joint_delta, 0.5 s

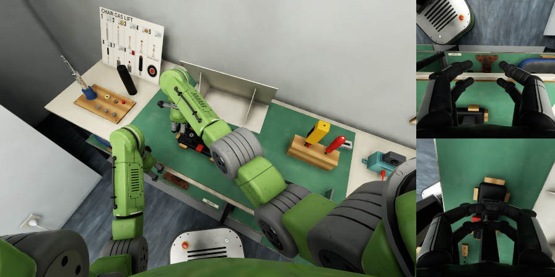R joints -27 22 54 16 38 -114 87, 559 47 133, -2 0 -100, 92 -38 -2, 0, tips 18 -8 130, 18 5 130, -18 11 131, -18 -10 131. L joints 0 -16 27 100 123 143 0, 402 198 78, 0 0 -100, 55 83 0, 46, tips 18 31 147, 18 -31 147, -18 -31 147, -18 31 146. Torso joints 749. Base. Camera 101 -6 819, 50 -5 -86, -10 -99 0

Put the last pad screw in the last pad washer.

R501513435498452592559501t500500500i500499499m500496498r500504498 L500500500500500500500501t500500500i500499500m500499500r500501500 B500500500
